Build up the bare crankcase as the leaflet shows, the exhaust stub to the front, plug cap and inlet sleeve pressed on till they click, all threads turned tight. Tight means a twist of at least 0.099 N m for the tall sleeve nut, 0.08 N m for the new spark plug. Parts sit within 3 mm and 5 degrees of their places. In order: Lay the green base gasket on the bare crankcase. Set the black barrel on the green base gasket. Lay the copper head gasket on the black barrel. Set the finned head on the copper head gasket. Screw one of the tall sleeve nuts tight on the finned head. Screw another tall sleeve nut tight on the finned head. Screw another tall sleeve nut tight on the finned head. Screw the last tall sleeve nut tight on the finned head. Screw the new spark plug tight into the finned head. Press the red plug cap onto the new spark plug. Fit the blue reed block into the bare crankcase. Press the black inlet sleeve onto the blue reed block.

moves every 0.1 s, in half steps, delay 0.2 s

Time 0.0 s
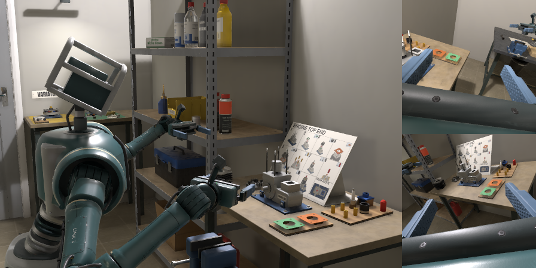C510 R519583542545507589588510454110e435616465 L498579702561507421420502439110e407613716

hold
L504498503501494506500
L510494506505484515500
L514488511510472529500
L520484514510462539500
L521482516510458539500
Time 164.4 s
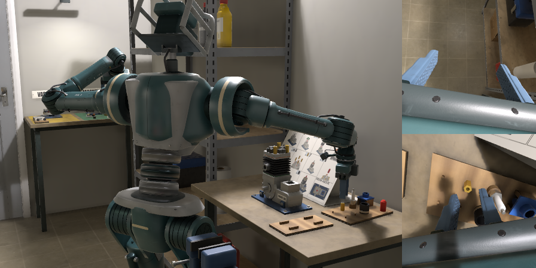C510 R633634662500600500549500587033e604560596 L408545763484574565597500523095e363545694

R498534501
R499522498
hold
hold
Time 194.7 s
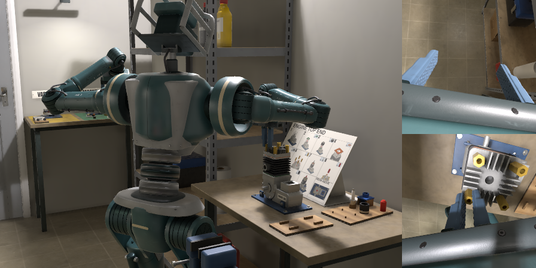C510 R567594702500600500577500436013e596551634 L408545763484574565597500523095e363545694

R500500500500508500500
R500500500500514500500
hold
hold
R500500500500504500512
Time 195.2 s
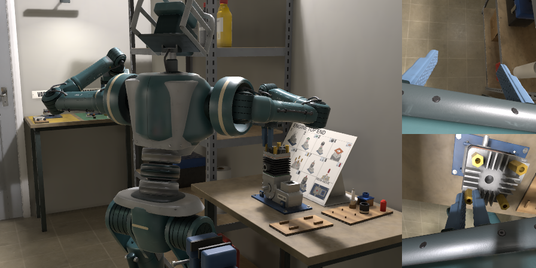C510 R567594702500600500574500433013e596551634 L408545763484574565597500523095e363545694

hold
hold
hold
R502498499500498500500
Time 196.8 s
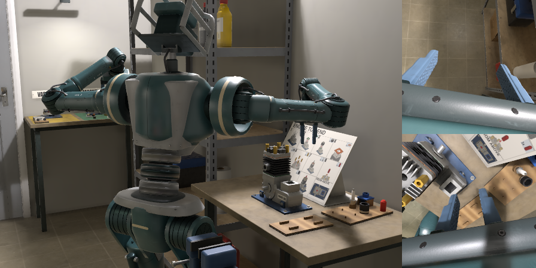C510 R606588684500600500600500497033e605546612 L408545763484574565597500523095e363545694

R587558464499446498500
R583564466500444500500
R581570469500444500500
R574576473499446498500
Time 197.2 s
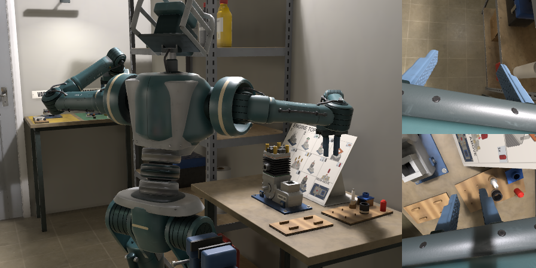C510 R626600676500600500593500536033e605549605 L408545763484574565597500523095e363545694

R560578477501450497500
R547574482502454499500
R532558489500466500500
R518540496500476500500
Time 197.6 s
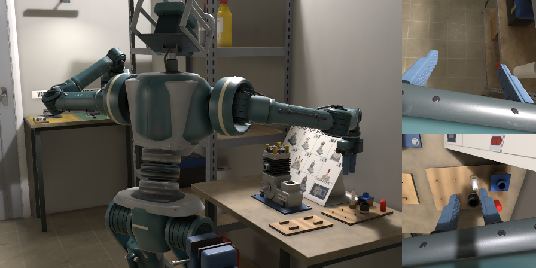C510 R642618670500600500571500571033e604554605 L408545763484574565597500523095e363545694

R508520498
hold
hold
hold
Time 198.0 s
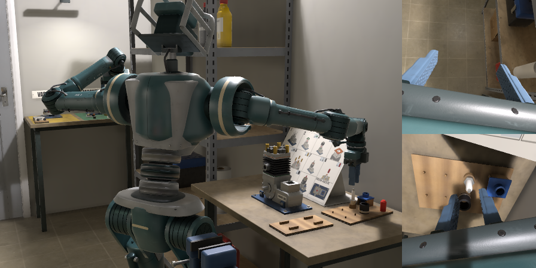C510 R644623669500600500563500578033e604556607 L408545763484574565597500523095e363545694

R500514500
R500528500499500498490
R500540500
R500542500
R500536500
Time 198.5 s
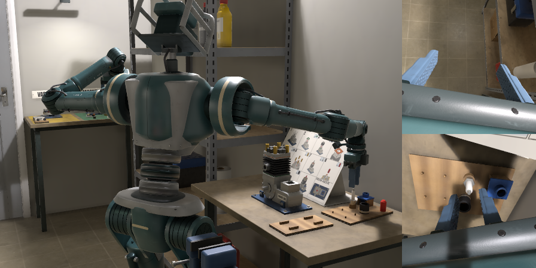C510 R644626669500600500563500578032e603557607 L408545763484574565597500523095e363545694

R500526500
R500516500
hold
hold
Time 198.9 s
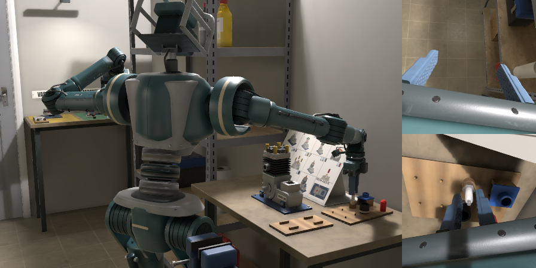C510 R644634669500600500563500578023e602560609 L408545763484574565597500523095e363545694

R500498500500500500485
hold
hold
R500500500
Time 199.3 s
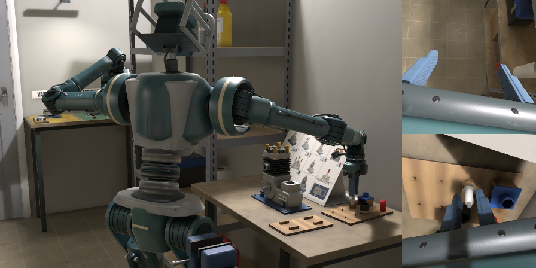C510 R644635669500600500563500578019e602561610 L408545763484574565597500523095e363545694

hold
hold
R500480500
R496454502500494500500
R483428502500474500500
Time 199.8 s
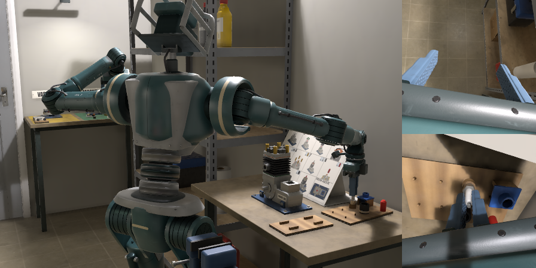C510 R644634669500600499563500578011e602561610 L408545763484574565597500523095e363545694

R469412504500452500500
R457404512500438500500
R448402521499432503500
R441406529499430503500
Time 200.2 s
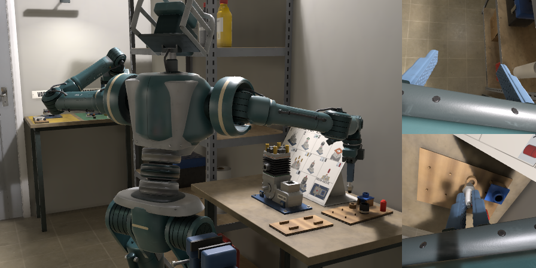C510 R640618670501600500542499591011e604555604 L408545763484574565597500523095e363545694

R437412535498432501500
R433416540500432500500
R430422543500432500500
R425428543498432501500
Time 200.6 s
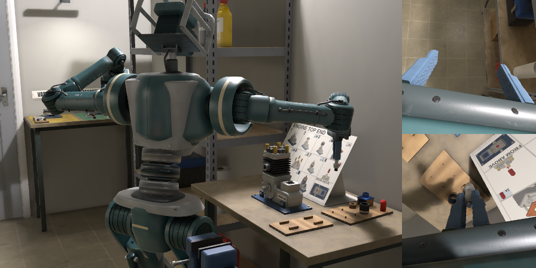C510 R627598677500600500492500600011e605549604 L408545763484574565597500523095e363545694

R419432544498432501500
R415440544500432500500e494474543
R409448542500432500500e493474544
R404460540500434500500
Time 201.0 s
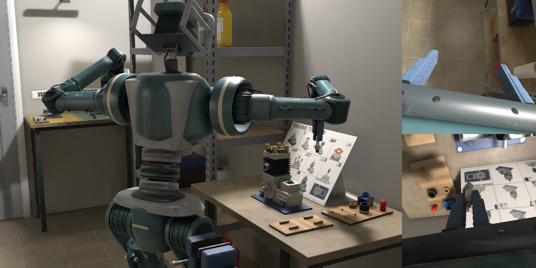C510 R610583686500600500444500583011e605544611 L408545763484574565597500523095e363545694

R400470540501432502500e486478549
R398490537498434501500e484478550
R405510533498438501500e484486544
R432530525501454502500e487506533 Le500502500
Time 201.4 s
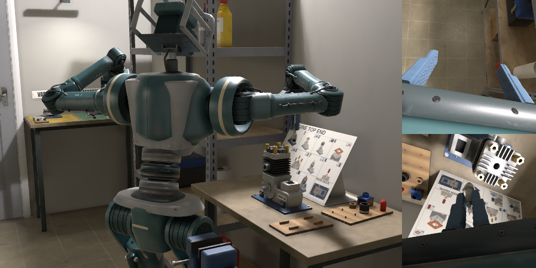C510 R589575694500600500411500545011e603539621 L408545763484574565597500523095e363545694

R461538517501470502500
R484538508501486502500
R496536502500496500500
R500520500
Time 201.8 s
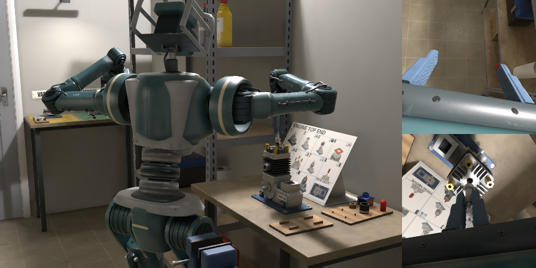C510 R576581699499600500401499516011e600538628 L408545763484574565597500523095e363545694

hold
hold
hold
hold
R501504502
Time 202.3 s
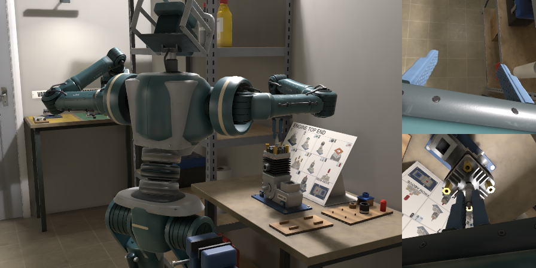C510 R576585699500600500401500516011e600541628 L408545763484574565597500523095e362545694

R502508504
R501512502
R500512500
R500510500
R500510500
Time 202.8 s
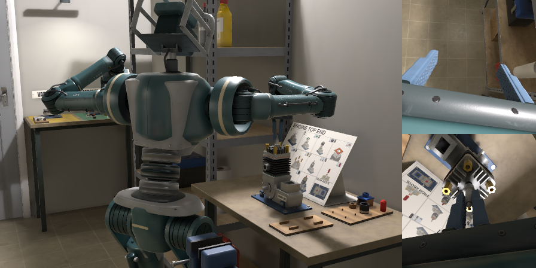C510 R576586699500600500401500516011e600541629 L408545763484574565597500523095e362545694

R500512500
R501514502
R501500502
hold
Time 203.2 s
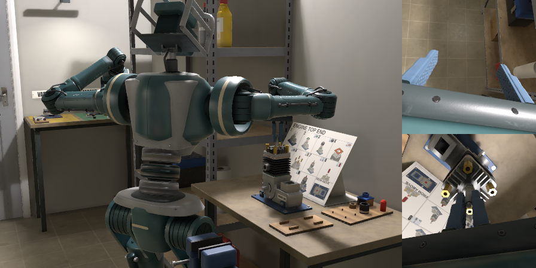C510 R576588699500600500401500516011e600542628 L408545763484574566597500523095e362545694

hold
hold
hold
hold
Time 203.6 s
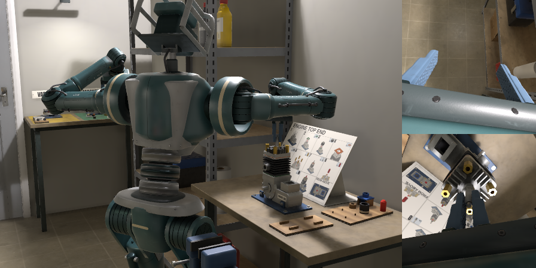C510 R576588699500600500401500516011e600542628 L408545763484574565597500523095e362545694

hold
R501500502500508500500
R501500502502548499500
R501500502502588499500
R501500502500608500500
R501500502500612500500
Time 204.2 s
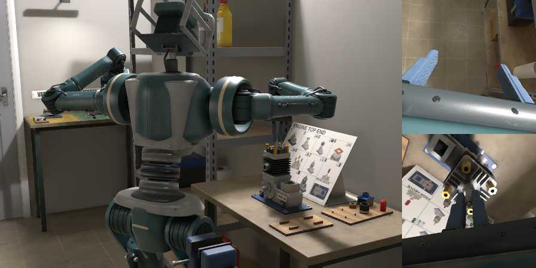C510 R576588699500600500408500538011e600542628 L408545763484574565597500523095e362545694

R501500502502614499500
R501500502502612499500
R501500502502612499500
R501500502502612499500
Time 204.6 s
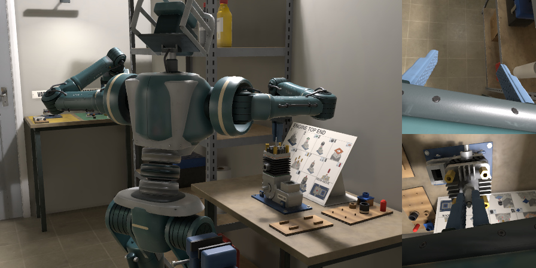C510 R576588699500600500456500590011e600543629 L408545763484574565597500523095e362545694

R501500502502614499500
R501500502502612499500
R501500502502612499500
R500500500502612499500e501498497
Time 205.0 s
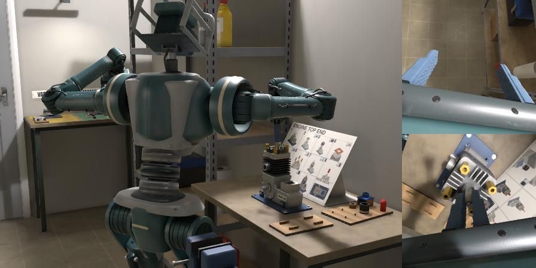C510 R576588699500600499536500593011e600544629 L408545763484574565597500523095e362545694

R500500500503612501500
R500500500502614499500
R500500500502614499500
R500500500502612499500
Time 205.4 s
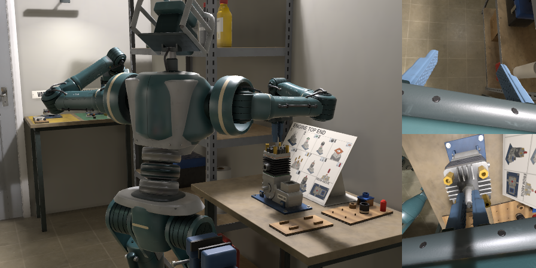C510 R576588699500600500593500536011e600544629 L408545763484574565597500523095e362544693

R500500500502612499500
R500500500502612499500
R500502500502612499500
R500502500502612499500e500500500
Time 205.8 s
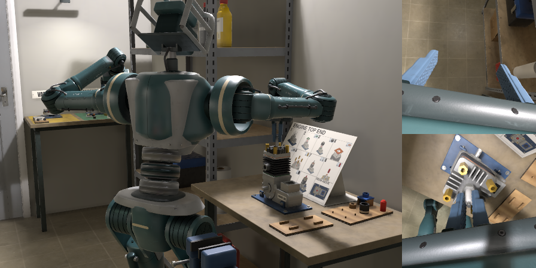C510 R576588699500600500584500446011e599545629 L408545763484574565597500523095e362545693

R500502500503612501500
R500502500503612501500
R500500500501612502500
R500500500501612502500
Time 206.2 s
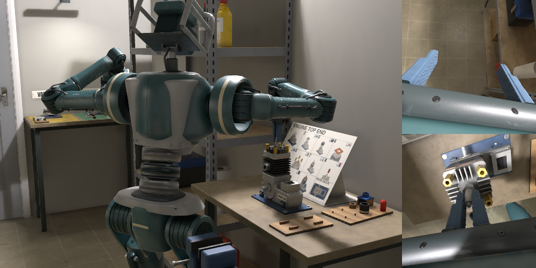C510 R576588699500600500527500404011e599545629 L408545763484574565597500523095e362544693

R500500500503612501500
R501502502501606502510e500500500
R501502502501566502508
R500500500500514500500
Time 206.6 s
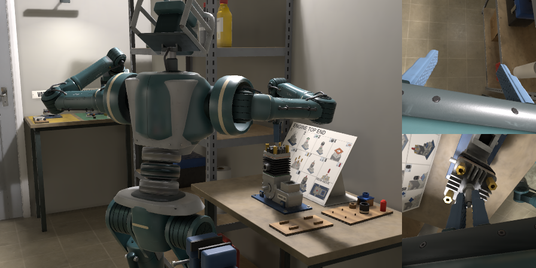C510 R576588699501600500448500415011e599547629 L408545763484574565597500523095e362544693

R500500500500454500500
R500500500500408500500
R500500500500386500500
R500498500500382500500
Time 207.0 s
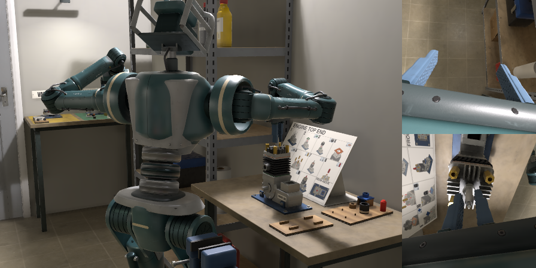C510 R576589699500600500436500423019e599546629 L408545763484574565597500523095e362544693

R500500500500382500500
R500500500499384498500
R500500500499384498500
R498500501500384500500
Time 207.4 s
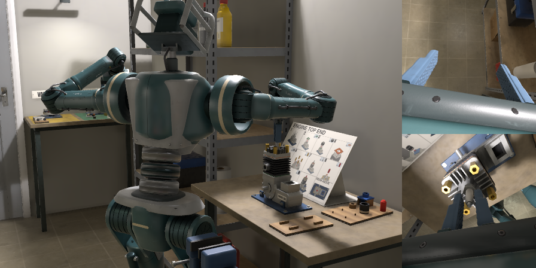C510 R576588699500600500515500401019e599546629 L408545763484574565597500523095e362544693

R500500500500384500500
R500500500500382500500
R500500500499382498500
R500500500499384498500
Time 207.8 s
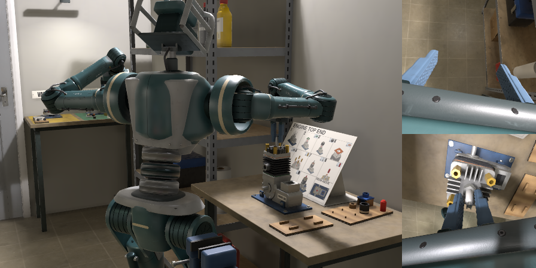C510 R576588699500600500584500447019e599545629 L408545763484574565597500523095e362544693

R500500500500384500500
R500500500498384501500
R500500500497384499500
R500500500499382498500
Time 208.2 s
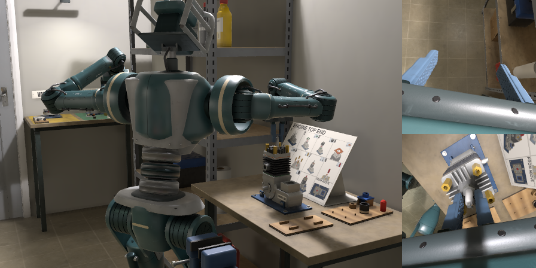C510 R576588699500600500596500529019e600544628 L408545763484574565597500523095e362544693

R500500500500384500500
R502500499500384500500
R500500500500384500500
R500500500500382500500
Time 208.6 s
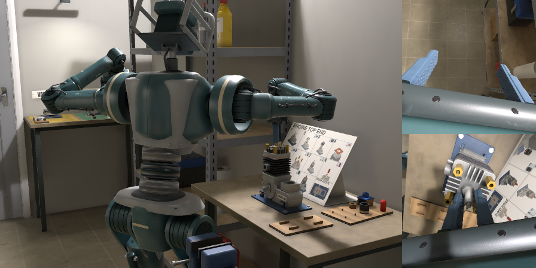C510 R576588699500600500540500592019e600544629 L408545763484574565597500523095e362544693

R500500500497384499500
R500500500497384499500
R498500501500384500500
R500500500500384500500
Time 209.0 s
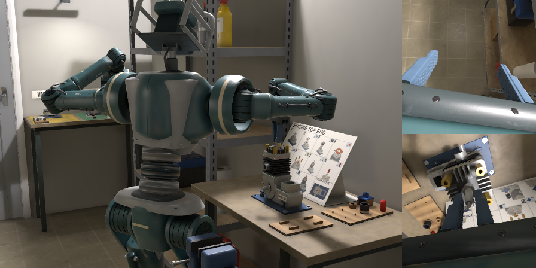C510 R576588699500600500447500585019e600543629 L408545763484574565597500523095e362544693

R500500500500384500500
R500500500499390498489
R500500500499432498500
R500500500500474500500
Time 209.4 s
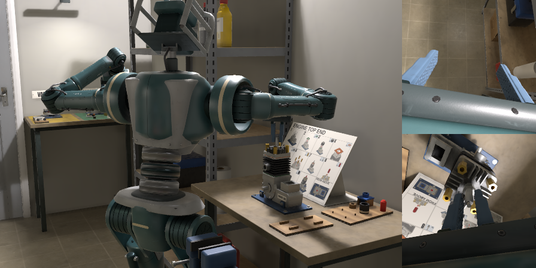C510 R576588699500600500403500526019e600543628 L408545763484574565597500523095e362544693

hold
hold
R500500500500502500496
hold
